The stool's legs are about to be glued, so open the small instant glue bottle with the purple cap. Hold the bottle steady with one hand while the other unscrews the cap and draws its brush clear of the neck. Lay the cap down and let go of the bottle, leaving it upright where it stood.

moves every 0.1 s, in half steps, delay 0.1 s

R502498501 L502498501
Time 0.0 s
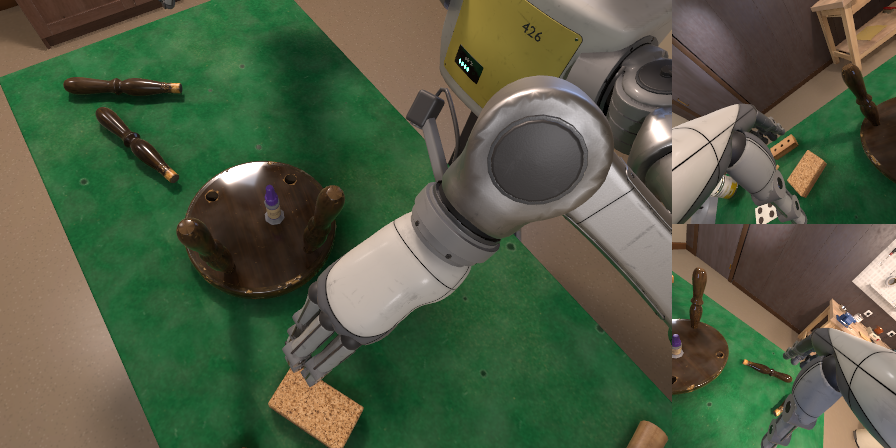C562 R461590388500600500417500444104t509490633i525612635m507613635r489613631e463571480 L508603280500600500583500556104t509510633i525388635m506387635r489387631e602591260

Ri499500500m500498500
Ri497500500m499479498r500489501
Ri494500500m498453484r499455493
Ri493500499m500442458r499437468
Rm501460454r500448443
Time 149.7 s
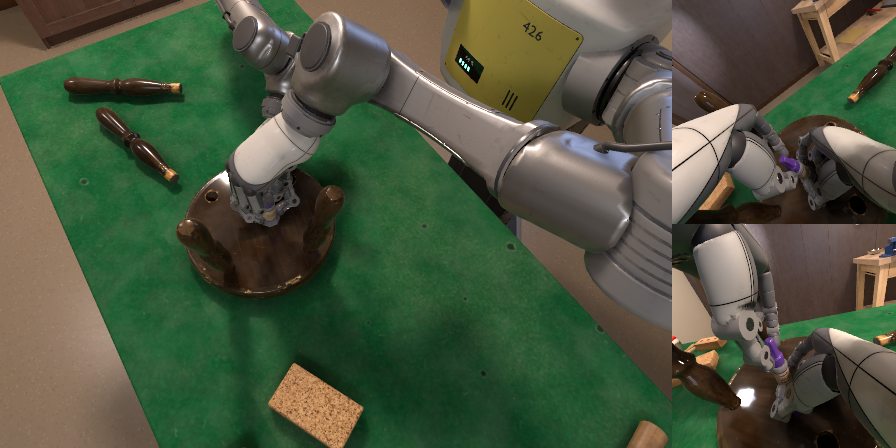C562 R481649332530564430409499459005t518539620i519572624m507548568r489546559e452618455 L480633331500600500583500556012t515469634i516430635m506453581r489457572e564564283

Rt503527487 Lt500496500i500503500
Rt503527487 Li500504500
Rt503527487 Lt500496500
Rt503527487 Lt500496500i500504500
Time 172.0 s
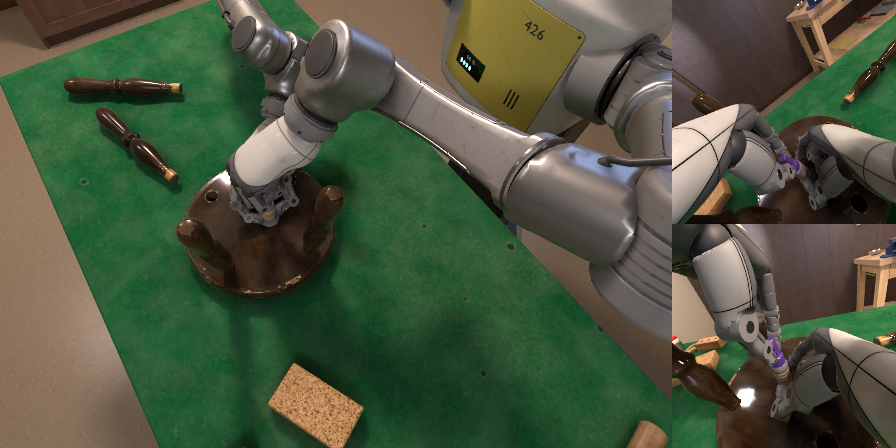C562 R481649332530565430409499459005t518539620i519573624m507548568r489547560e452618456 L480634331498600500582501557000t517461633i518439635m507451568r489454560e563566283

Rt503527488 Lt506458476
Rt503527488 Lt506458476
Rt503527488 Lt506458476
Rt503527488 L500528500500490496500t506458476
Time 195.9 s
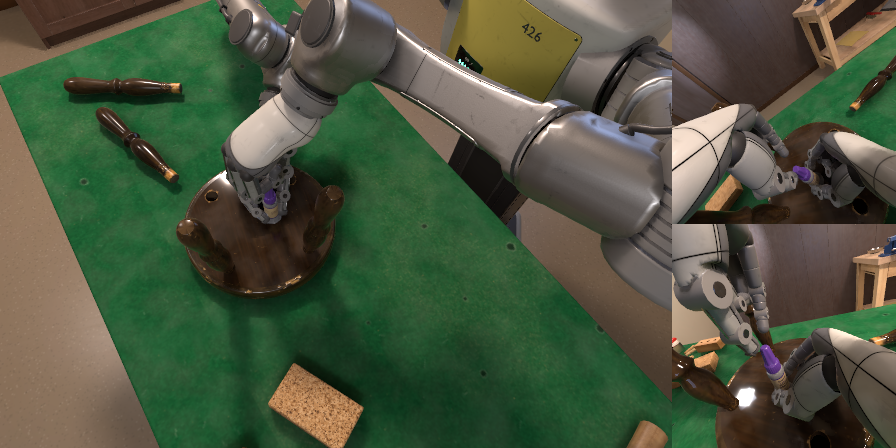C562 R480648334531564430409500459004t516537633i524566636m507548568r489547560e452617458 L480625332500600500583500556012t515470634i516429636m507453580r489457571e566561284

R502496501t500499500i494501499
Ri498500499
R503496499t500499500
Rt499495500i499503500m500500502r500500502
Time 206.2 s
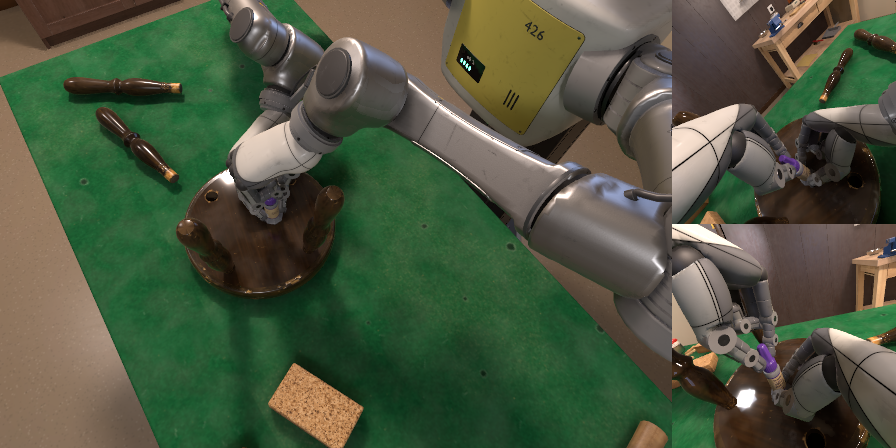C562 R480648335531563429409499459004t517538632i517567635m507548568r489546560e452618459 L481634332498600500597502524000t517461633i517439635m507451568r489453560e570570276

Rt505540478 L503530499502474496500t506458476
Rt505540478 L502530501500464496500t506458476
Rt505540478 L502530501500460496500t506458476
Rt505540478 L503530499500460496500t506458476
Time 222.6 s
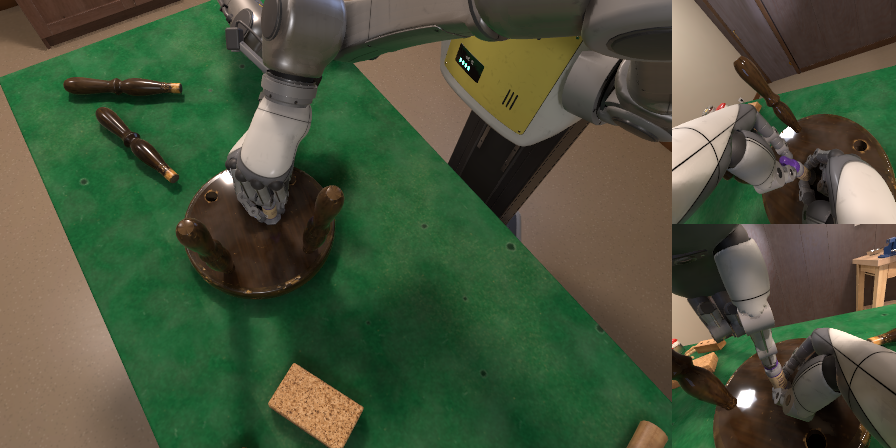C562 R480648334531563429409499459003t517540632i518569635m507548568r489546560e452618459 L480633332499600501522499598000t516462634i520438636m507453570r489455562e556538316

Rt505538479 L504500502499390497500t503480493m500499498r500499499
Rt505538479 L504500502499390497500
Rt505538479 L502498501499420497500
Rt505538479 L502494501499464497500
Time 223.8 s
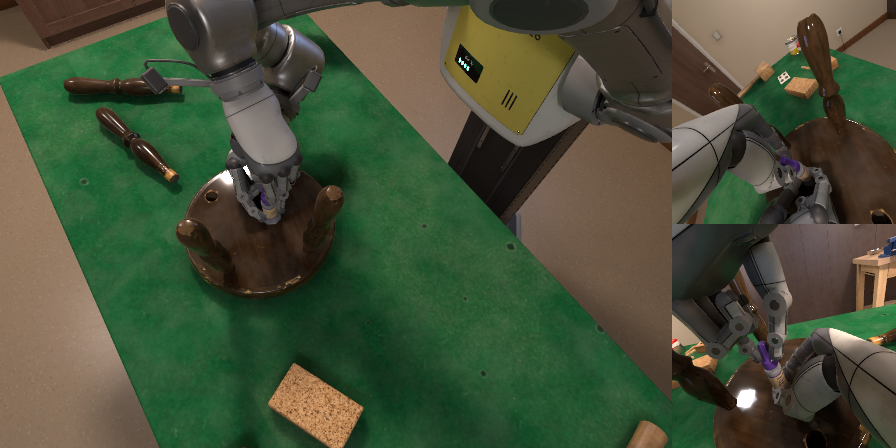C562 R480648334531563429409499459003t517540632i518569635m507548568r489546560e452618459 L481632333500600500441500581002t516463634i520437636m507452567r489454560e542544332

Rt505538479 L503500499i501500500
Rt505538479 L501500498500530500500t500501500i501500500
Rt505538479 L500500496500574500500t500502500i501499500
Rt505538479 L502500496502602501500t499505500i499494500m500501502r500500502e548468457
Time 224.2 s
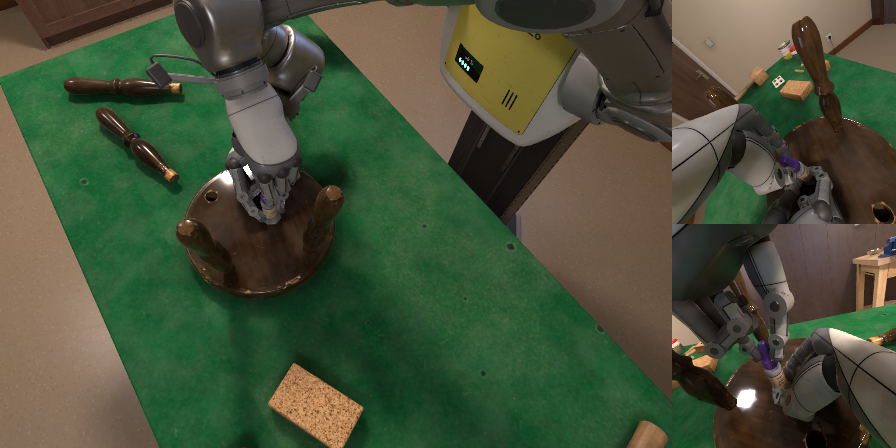C562 R480648334531563429409499459003t517540632i518569635m507548568r489546560e452618459 L480632333500600500462501592005t516465634i521436636m507452567r489454560e544542329

Rt505538479 L502500496502608501500t499505500i497492499m500501506r500501506
Rt505538479 L499500497502608501500i497495499m500502508r500503507
Rt505538479 L499500497502610501500t500501500i497499500m500501508r500502507e563494417
Rt505538479 L499502497502610501500m500500506r500501505
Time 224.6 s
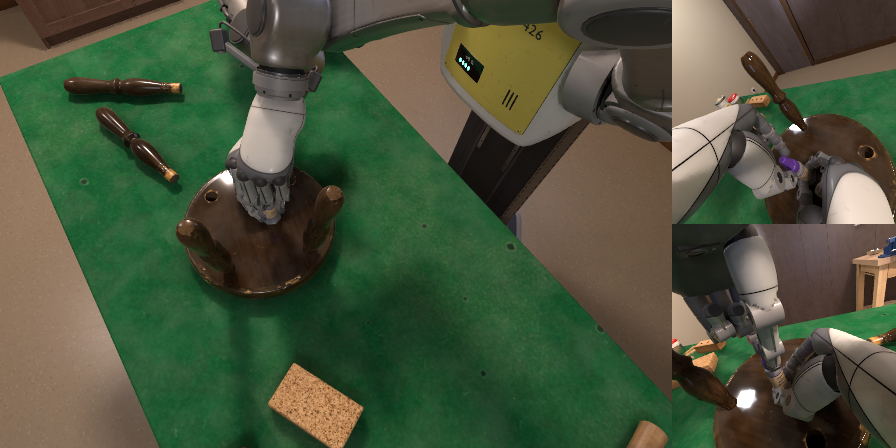C562 R480648334531563429409499459003t517540632i518569635m507548568r489546560e452618459 L480632333501600500537500593012t515469634i518429636m507454576r489457568e556538316

Rt505538479 L501502498501610503500i499501500
Rt505538479 L501500498504610502500m500500502e569530396
Rt505538479 L501500498504610502500m499500502
Rt505538479 L501500498503580504500
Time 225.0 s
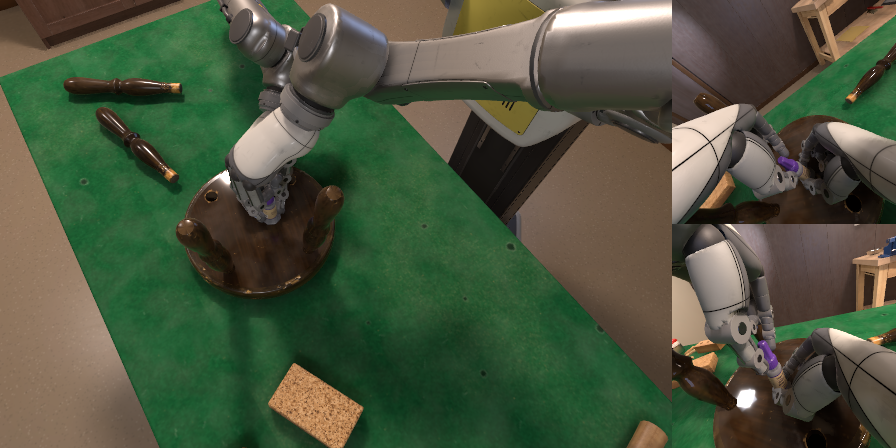C562 R480648334531563429409499459003t517540632i518569635m507548568r489546560e452618459 L480632333501600499592499540011t515469634i517430636m507454579r489457571e569542296

Rt505538479 L502500496501536503500m500499501
Rt505538479 L500500500502508501500
Rt505538479
Rt505538479
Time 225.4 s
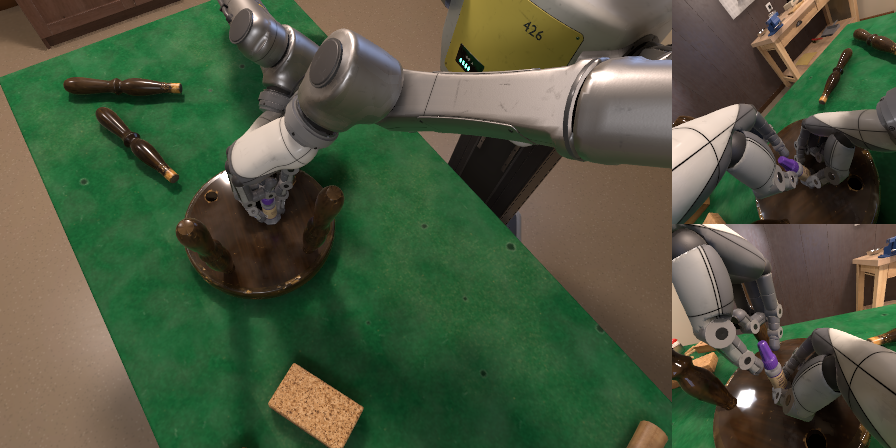C562 R480648334531563429409499459003t517540632i518569635m507548568r489546560e452618459 L480632333500600499597500524012t515469634i517430636m507453580r489457571e572545292

Rt505538479 Lt500499500i499501500
Rt505538479 L501500498t501496500i500504500
Rt505538479 Lt501495500i500505500
Rt505538479 Lt501495500i501506500
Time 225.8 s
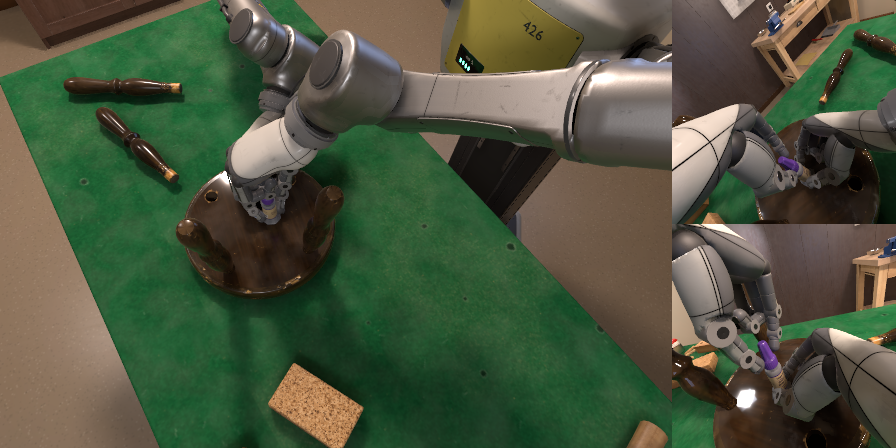C562 R480648334531563429409499459003t517540632i518569635m507548568r489546560e452618459 L480632333500600500597500524007t516466634i517433636m507453580r489457571e572545292

Rt505538479 Lt501496500i501506500
Rt505538479 Lt501496500i501506500
Rt505538479 Lt500498499i500503499
Rt505538479 Lt501490497i502510496m500500498r500499499
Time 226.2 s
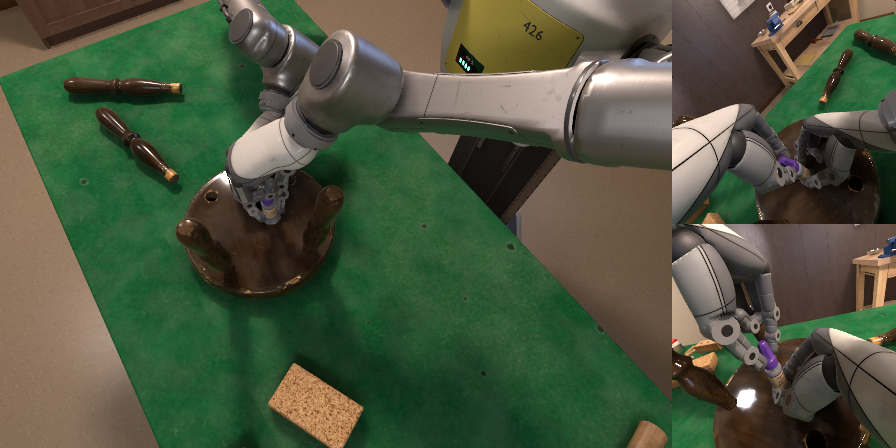C562 R480648334531563429409499459003t517540632i518569635m507548568r489546560e452618459 L480632333500600500597500524003t516463635i517437636m507453580r489457571e572545292

Rt505538479 Lt502483494i503517493m500500496r500500497
Rt505538479 Lt502481493i504520492r500500497
Rt505538479 Lt502480493i503520492m500500497r500500497
Rt505538479 Lt502482494i502519493m500500497r500500497
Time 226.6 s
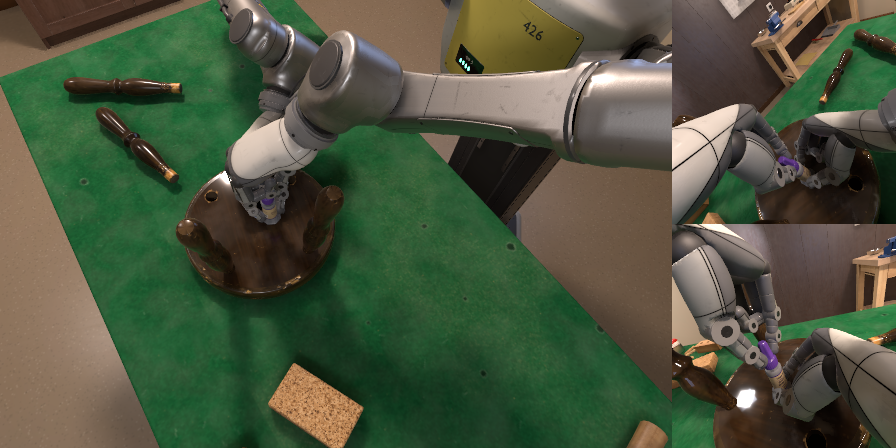C562 R480648334531563429409499459003t517540632i518569635m507548568r489546560e452618459 L480633333500600500597500524000t517462634i519438636m507453576r489457567e572545292

Rt505538479 Lt501488496i500513495m500500497r500500497
Rt505538479 L501500498500470500500t501492498i501509497m500500497r500499497e483488525
Rt505538479 L501500498501426498500t501492498i501509497m500500497r500499497
Rt505538479 L502500501500398500500t501490497i501510497m500500497r500499497e438466586
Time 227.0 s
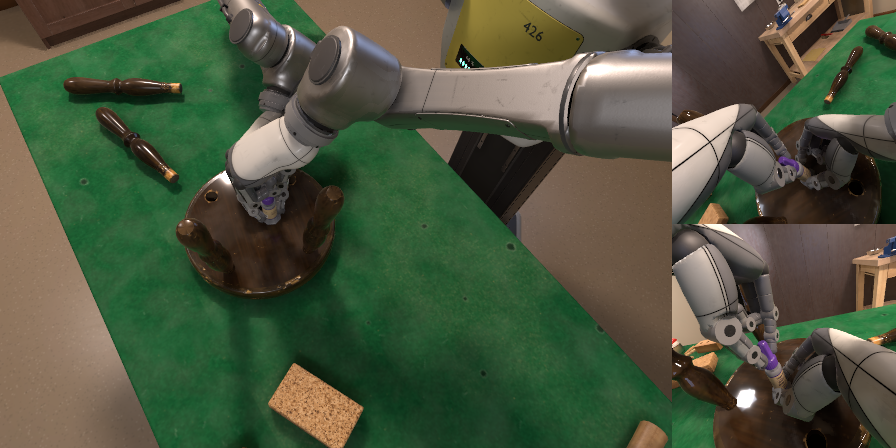C562 R480648334531563429409499459003t517540632i518569635m507548568r489546560e452618459 L480632333500600501589500546001t516463634i518438636m507452573r489456564e569542297

Rt505538479 L503500499498390499500t501487496i501512496m500500497
Rt505538479 L504500500498390499500t502485495i502514495m500500497r500499498e430478604
Rt505538479 L504500500498390499500t502483494i503516494m500499497
Rt505538479 L504500500496390498500t502482494i503518493r500498499
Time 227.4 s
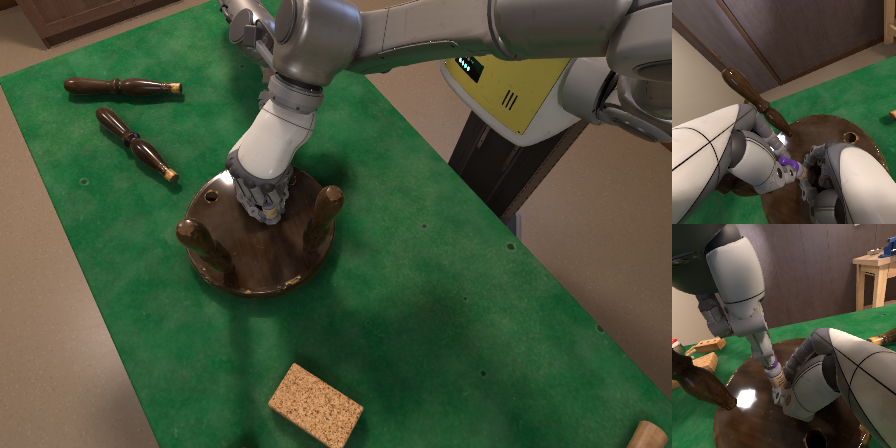C562 R480648334531563429409499459003t517540632i518569635m507548568r489546560e452618459 L480632333499600501531499595001t516462634i517438636m507452569r489455561e556538316

Rt505538479 L504500500497390496500t502481493i503519492e433518583
Rt505538479 L504500502499390497500t502481493
Rt505538479 L504500502499392497500t502480493
Rt505538479 L504498502499422497500t502481493
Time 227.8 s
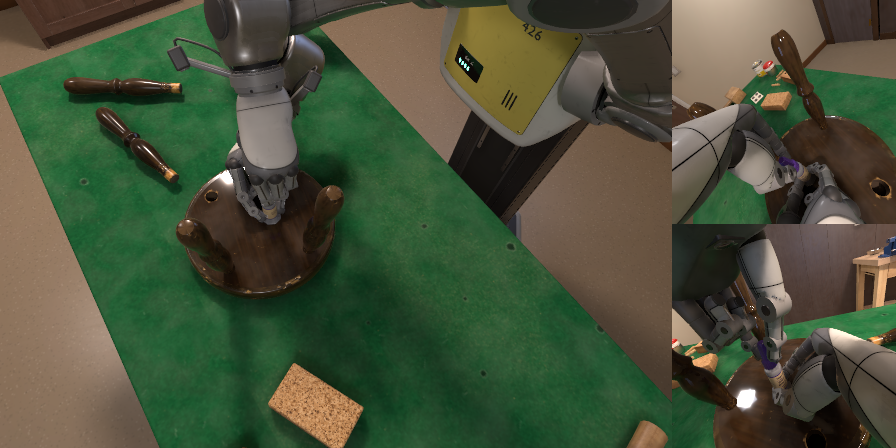C562 R480648334531563429409499459003t517540632i518569635m507548568r489546560e452618459 L480632333499600500455499589001t516462634i517438635m507451568r489453560e544542330

Rt505538479 L504494502499462497500t502481493
Rt505538479 Lt502481493
Rt505538479 L504494500t502480493
Rt505538479 Lt502480493
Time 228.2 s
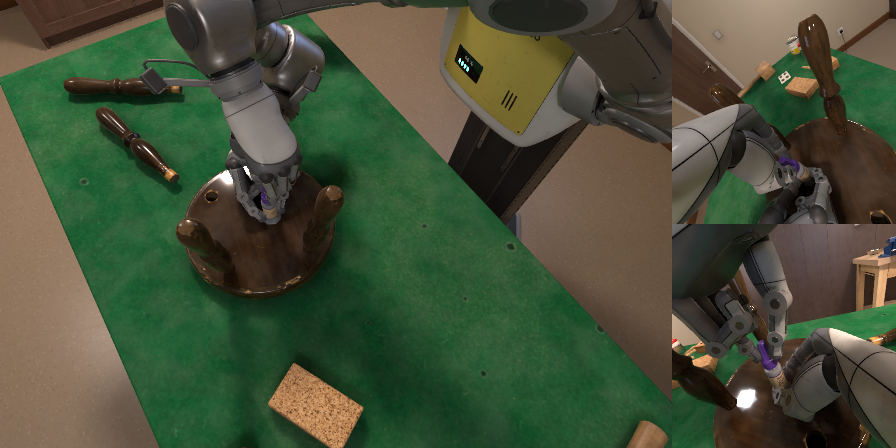C562 R480648334531563429409499459003t517540632i518569635m507548568r489546560e452618459 L480632333500600500440500580001t516462634i517439635m507451568r489453560e542544332

Rt505538479 Lt502480493
Rt505538479 Lt502482494i503517494
Rt505538479 L503496499t501492498i501508498
Rt505538479 L502500501t500501500i500500499
Rt505538479 Li500499500
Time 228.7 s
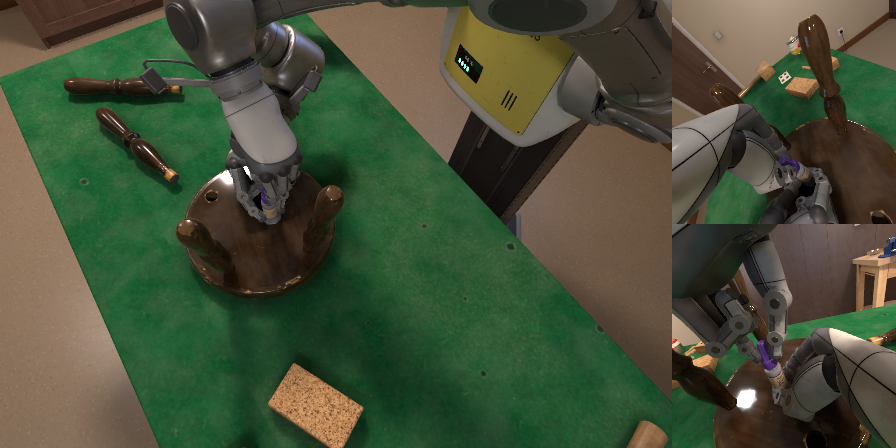C562 R480648334531563429409499459003t517540632i518569635m507548568r489546560e452618459 L480632333500600500441500580002t516463634i517438636m507451568r489453560e541544332

Rt505538479 L504500500502504501500
Rt505538479 L503500499502532501500t500501500i500499500
Rt505538479 L500500496500574500500t500502500e532474476
Rt505538479 L500500496500600500500t499505500i499494499m500500502r500501502
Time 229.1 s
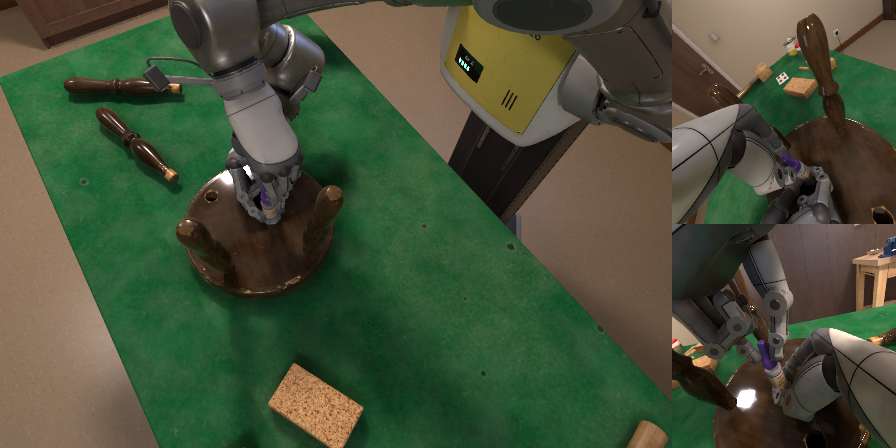C562 R480648334531563429409499459003t517540632i518569635m507548568r489546560e452618459 L481632333500600500447500585004t516464634i517436636m507451568r489453560e543543331

Rt505538479 L500500496500610500500i499493499r500502505
Rt505538479 L500500496502610501500i499495500m500501507r500501506e560482427
Rt505538479 L499500497502610501500m500501504r500501506
Rt505538479 L500500500501610503500m499501507r500501505
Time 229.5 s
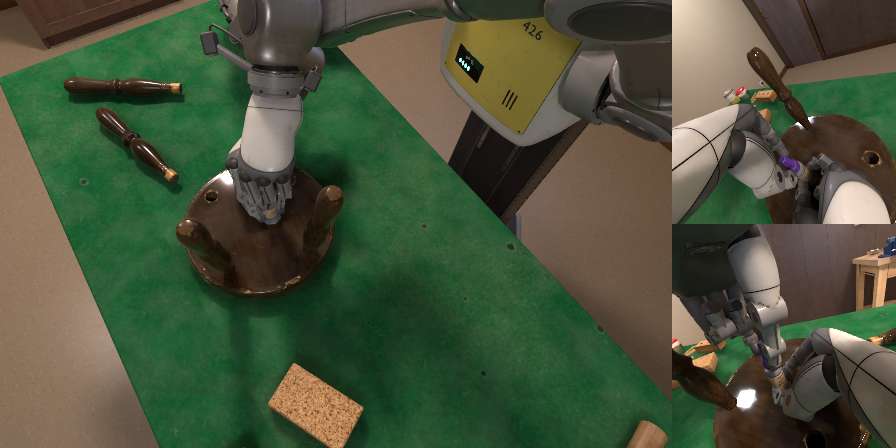C562 R480648334531563429409499459003t517540632i518569635m507548568r489546560e452618459 L480632333501600500518500598012t515469634i516429635m507452571r489455565e553538320

Rt505538479 L500500500504610502500m499500506r500502504e568520397
Rt505538479 L501500498504612502500m500500506
Rt505538479 L501500498504610502500m500500502e567538404
Rt505538479 L501500498501580503500m500500501r500500501
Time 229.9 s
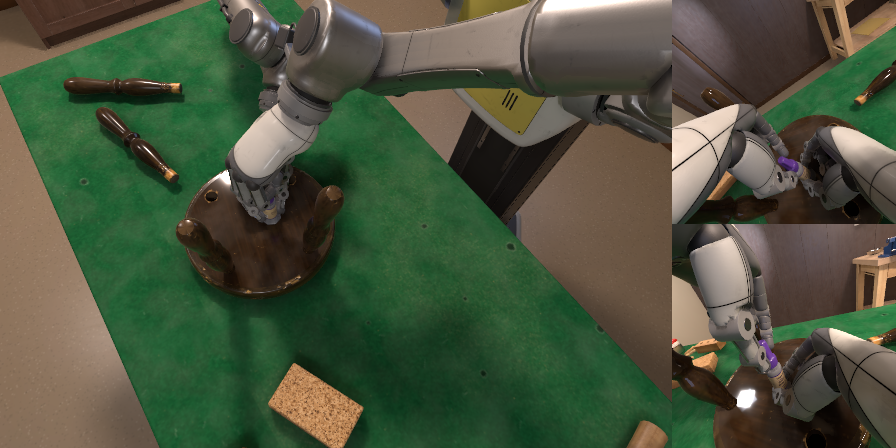C562 R480648334531563429409499459003t517540632i518569635m507548568r489546560e452618459 L480632333501600499588499548012t515469634i516429635m507453579r489457571e569543296

Rt505538479 L501498498501538503500
Rt505538479 L500500500m500500501
Rt505538479
Rt505538479
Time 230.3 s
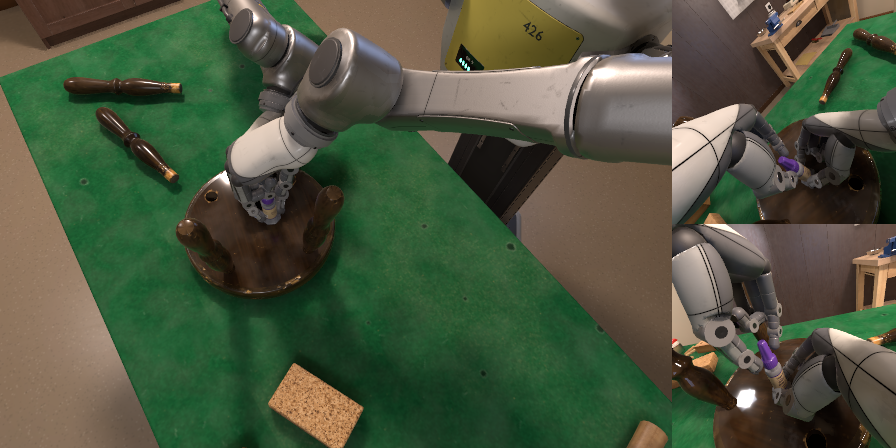C562 R480648334531563429409499459003t517540632i518569635m507548568r489546560e452618459 L480632333500600499597500524012t515469634i516429635m507453580r489457571e572544292

Rt505538479 L501500498t500499500
Rt505538479 Lt501496500i501504500
Rt505538479 Lt501495500i501505500
Rt505538479 Lt501495500i500505500
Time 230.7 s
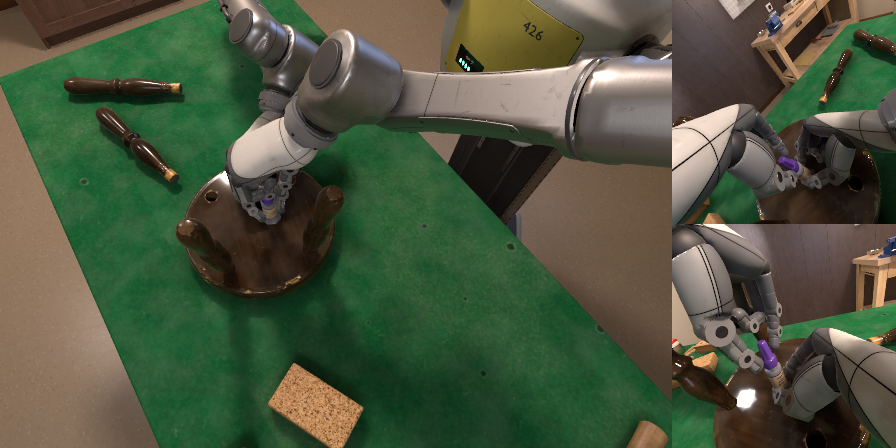C562 R480648334531563429409499459003t517540632i518569635m507548568r489546560e452618459 L480632333500600500597500524008t516467634i517431635m507453580r489457571e572544292

Rt505538479 Lt501496500i500505500
Rt505538479 Lt501496500i500505500
Rt505538479 Lt500501500i501505500
Rt505538479 Lt501495498i501505498
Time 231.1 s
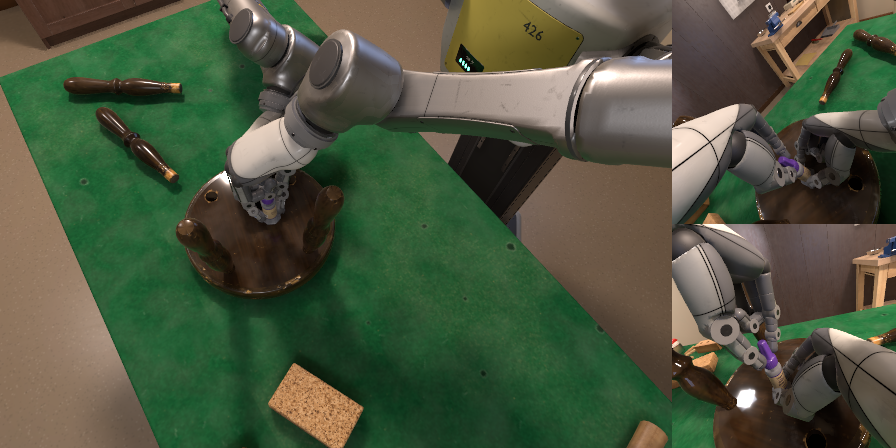C562 R480648334531563429409499459003t517540632i518569635m507548568r489546560e452618459 L480632333500600500597500524002t516463635i517436636m507453580r489457571e572544292

Rt505538479 Lt501487496i502512496m500500497r500500497
Rt505538479 Lt502480493i503518493
Rt505538479 Lt502480493i503518493m500500496r500500497
Rt505538479 Lt502480493i503519492m500500497r500500497
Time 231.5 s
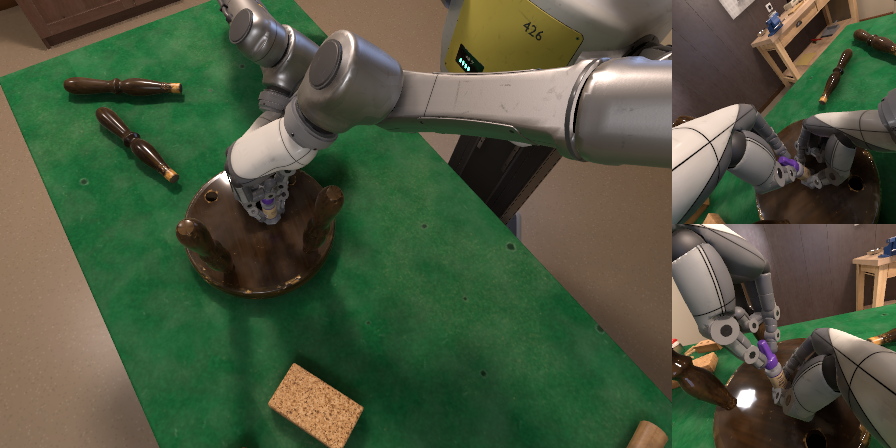C562 R480648334531563429409499459003t517540632i518569635m507548568r489546560e452618459 L480632333500600500597500524000t516462634i517438635m507453578r489457569e572545292

Rt505538479 L500500500500498500500t502480493m500500497r500500497
Rt505538479 L501500498500468500500t502480493m500500497r500500497
Rt505538479 L503500499501428498500t502480493m500500497r500499497e458476555
Rt505538479 L502500501500400500500t502480493m500500497r500499497
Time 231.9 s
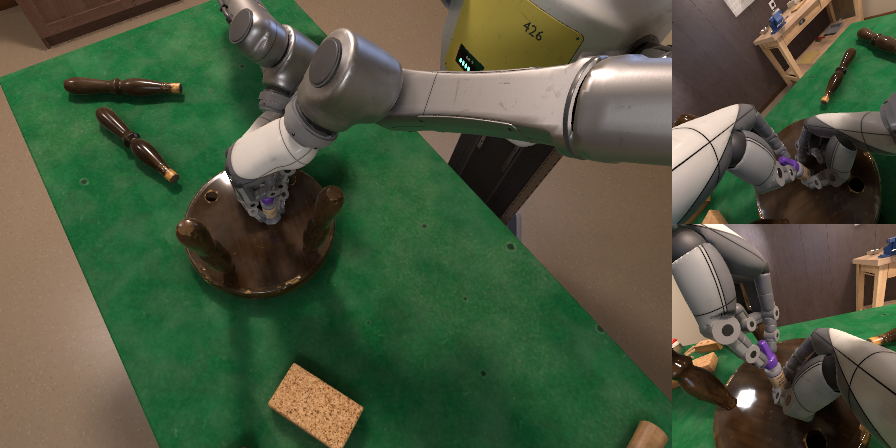C562 R480648334531563429409499459003t517540632i518569635m507548568r489546560e452618459 L480632332500600500592500538000t517462634i517438635m507453574r489457565e569542297

Rt505538479 L502500501500390500500t502480493m500500497r500499497e431468600
Rt505538479 L503500499498390499500t502480493m500500497
Rt505538479 L503500499498390499500t502480493m500500497r500499498
Rt505538479 L504500500496390498500t502480493m500499497e430506593
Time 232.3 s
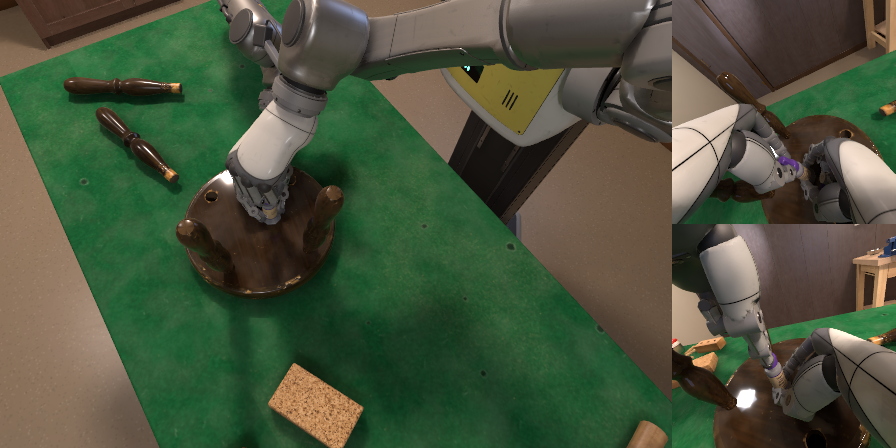C562 R480648334531563429409499459003t517540632i518569635m507548568r489546560e452618459 L480632333499600501540499592000t517462634i517438635m507453570r489455562e556538315

Rt505538479 L504500500499390497500t502480493r500498499
Rt505538479 L504500502499390497500t502480493
Rt505538479 L502502501499392497500t502480493
Rt505538479 L504498502499422497500t502480493e458530542
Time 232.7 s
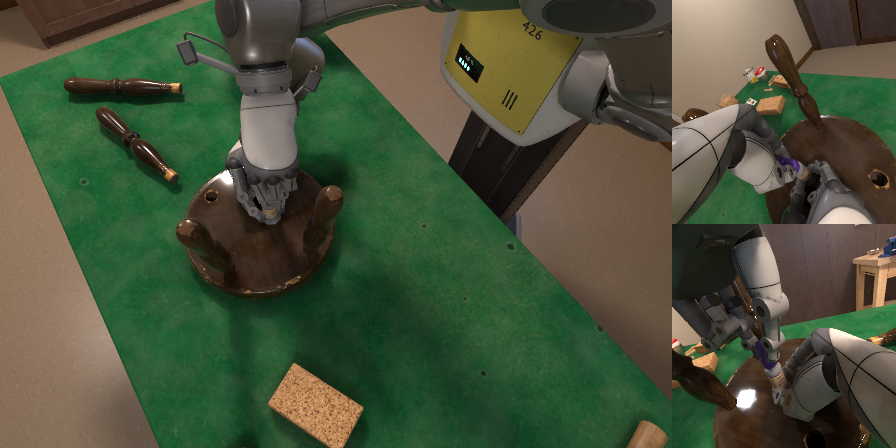C562 R480648334531563429409499459003t517540632i518569635m507548568r489546560e452618459 L481632333499600501464499593001t517462634i517438635m507452568r489453560e544542329

Rt505538479 L502494501499464497500t502480493
Rt505538479 Lt502480493
Rt505538479 L503496499t502480493
Rt505538479 Lt502480493
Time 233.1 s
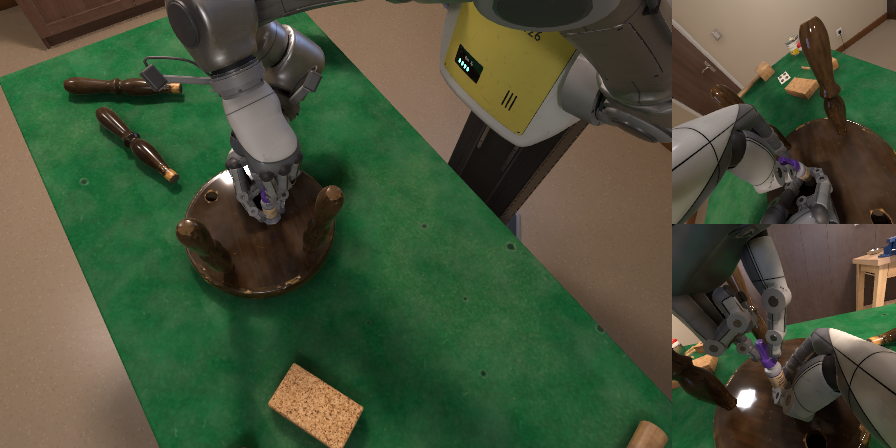C562 R480648334531563429409499459003t517540632i518569635m507548568r489546560e452618459 L481631333500600500441500581001t517462634i517438635m507452568r489453560e542544332

Rt505538479 Lt502480493
Rt505538479 Lt502480493
Rt505538479 L503494499t502480493
Rt505538479 L503486499t502480493
